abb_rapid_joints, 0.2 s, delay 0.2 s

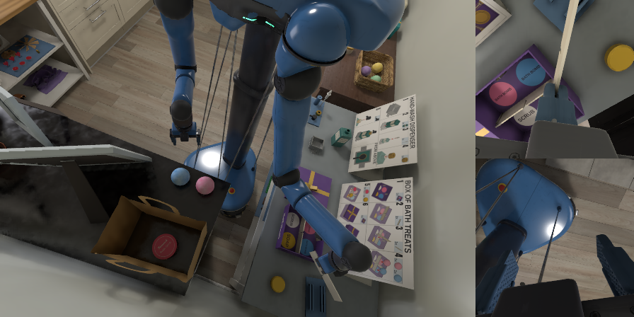R joints -43 -23 135 0 -112 0, 226 -79 135, 0 0 -100, 68 -73 0, 94. L joints 65 19 98 0 -114 -4, 277 637 180, 3 5 -100, 88 -48 0, 2. Torso joints 719. Base. Camera 530 325 1003, -41 -19 -90, -62 77 12
T_ROB_R: MoveAbsJ [-42.9,-23.2,135.0,0.1,-111.7,0.0], vmax, fine, tool0;
T_ROB_R: g_MoveTo 94.0;
T_ROB_L: MoveAbsJ [65.1,18.8,98.3,0.3,-113.6,-3.7], vmax, fine, tool0;
T_ROB_L: g_MoveTo 2.1;
Set_torso [718.9];
Set_base [0.0,0.0,0.0];

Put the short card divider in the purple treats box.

T_ROB_L: MoveAbsJ [66.1,10.2,111.8,0.1,-113.7,11.6], vmax, fine, tool0;
T_ROB_L: g_MoveTo 3.3;
Set_base [0.2,0.1,0.0];
